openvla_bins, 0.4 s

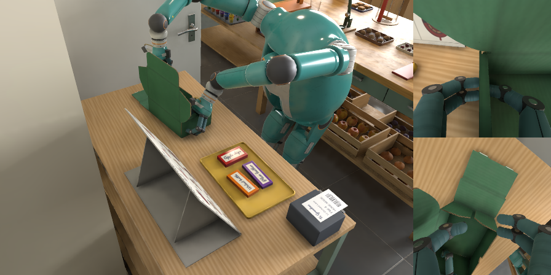R -191 -253 1465, -2 79 61, 37 -56 74, 46, tips 0 -32 131, 12 31 131, -12 31 131. L -77 -22 1348, -54 83 17, -61 -52 61, 5, tips 0 13 129, 12 -10 130, -12 -9 130. Base. Camera 888, 2 -76 -65

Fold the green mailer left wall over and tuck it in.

133 136 128 118 65 76 86 128 126 128 128 129 128 128 129 128 144 145 109 128 128 128 0 128 128 128 128 128 128 128 128 128 128 128 128
